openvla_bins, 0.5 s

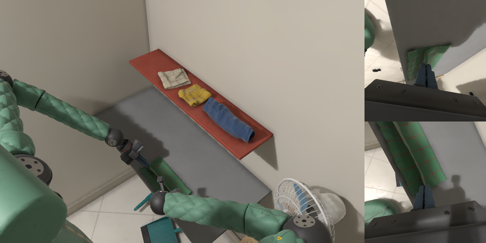R -39 335 1223, 17 19 97, 85 -52 -5, 2. L -170 204 1349, 66 64 39, 68 -73 6, 2. Base. Camera 1164, 0 -69 -72

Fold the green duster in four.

118 142 134 139 137 119 0 118 142 134 138 138 117 7 128 128 128
